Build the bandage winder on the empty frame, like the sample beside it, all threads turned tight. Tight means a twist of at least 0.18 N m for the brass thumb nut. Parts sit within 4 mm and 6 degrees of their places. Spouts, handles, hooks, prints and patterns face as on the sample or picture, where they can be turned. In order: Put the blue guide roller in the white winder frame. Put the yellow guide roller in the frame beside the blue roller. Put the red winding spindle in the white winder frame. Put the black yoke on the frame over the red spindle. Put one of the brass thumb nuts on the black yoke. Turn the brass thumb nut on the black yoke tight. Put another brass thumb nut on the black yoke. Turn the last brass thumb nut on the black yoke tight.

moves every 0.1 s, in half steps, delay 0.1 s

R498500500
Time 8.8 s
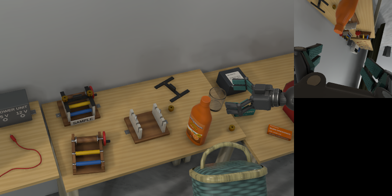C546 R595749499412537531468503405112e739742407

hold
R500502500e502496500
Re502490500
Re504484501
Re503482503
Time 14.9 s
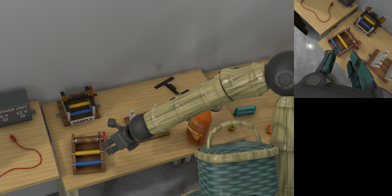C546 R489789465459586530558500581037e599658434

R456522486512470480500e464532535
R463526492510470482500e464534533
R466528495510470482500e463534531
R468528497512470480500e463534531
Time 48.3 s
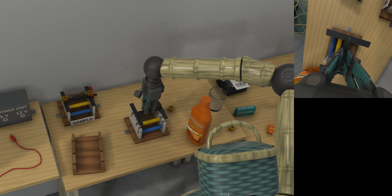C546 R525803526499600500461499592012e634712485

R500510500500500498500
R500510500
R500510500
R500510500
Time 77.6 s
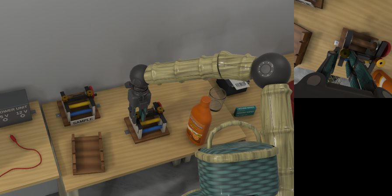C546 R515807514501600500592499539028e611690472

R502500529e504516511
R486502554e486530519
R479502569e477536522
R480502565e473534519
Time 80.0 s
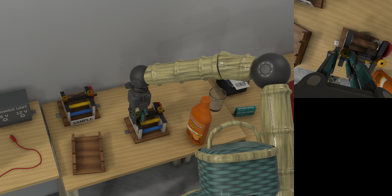C546 R515808514501600500592499539028e611691472

R503500531
R486502556
R479502569e477536522
R480500565e477536520
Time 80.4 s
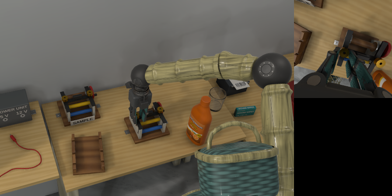C546 R513807521500600499592500540028e609696475

R482500537
R484500507
R499500469
R513500448
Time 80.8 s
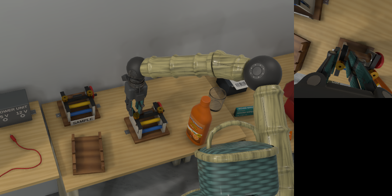C546 R510808525501600499592499539029e606697476

R519500451
R517500469e522486494
R509500486
R503500495
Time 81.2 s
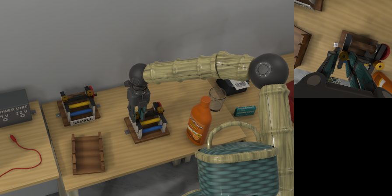C546 R513808518501600500592499539028e610693474

R500498500
hold
R500500500500504500490
R498498500500522500500
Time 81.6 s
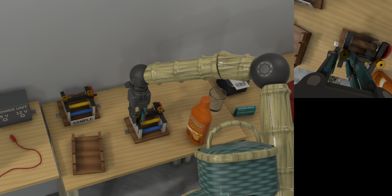C546 R514808518501600499592500539027e610693474

R496498499500540500500
R496498499500548500500e481482484
R500500500500498500500
hold
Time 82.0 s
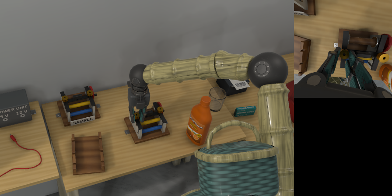C546 R513808518501600499598499521026e607691472

hold
hold
R500500500500498500504
hold
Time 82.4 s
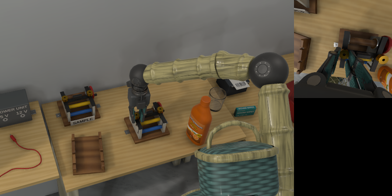C546 R513808518501600499597500525025e608691472

R500500500500508500500
R498498500502520500500
R498498500502522500500
R498498500
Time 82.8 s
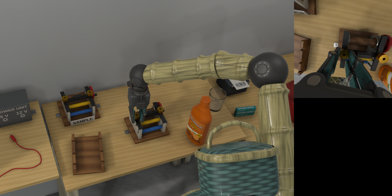C546 R513808518501600500598500518025e606690471

hold
hold
hold
R500498500500504500510
R500498500500504500506
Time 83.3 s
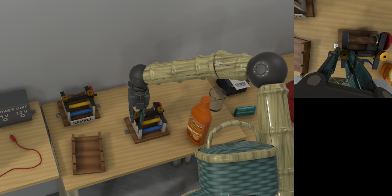C546 R513808518500600500599500516025e606690471

hold
hold
hold
R500486500
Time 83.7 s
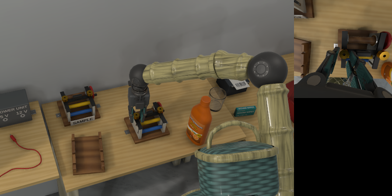C546 R513808518500600500599500514031e606690471

R500464498500500500538
R506446489503506505500
R513438478508516510500e537448463
R520440472512524513500e541440452
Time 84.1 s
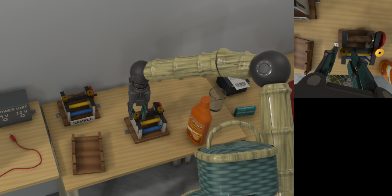C546 R514799517498600502599502511062e610682465

R523450468511528515500e539436445
R524456466511528515500e534436440
R522456466513528515500
R524456466513528515500
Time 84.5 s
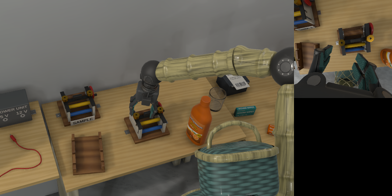C546 R519788510489599513599513491069e617668451

R524458466511528515500
R521462470509526514500
R520466476510522512500
R512478482507514508500
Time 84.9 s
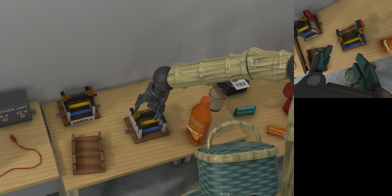C546 R524780503481595524593525473069e619655434

R504490493
hold
hold
hold
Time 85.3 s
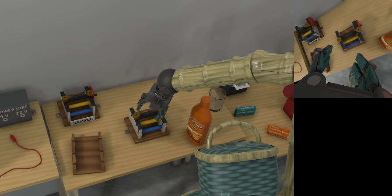C546 R525778502480594527591528469069e619654432

hold
hold
hold
hold
